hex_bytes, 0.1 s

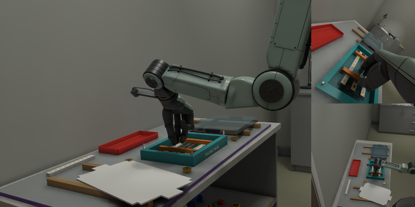R 53 296 1149, 0 100 0, 55 0 84, 15, tips 20 39 148, 30 73 150, 8 73 150, -13 48 80. Base. Camera 370, -1 15 99, 100 6 0

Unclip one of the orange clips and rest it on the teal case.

7FB804801800800800DDD800800800800800800800800800800800800800800800
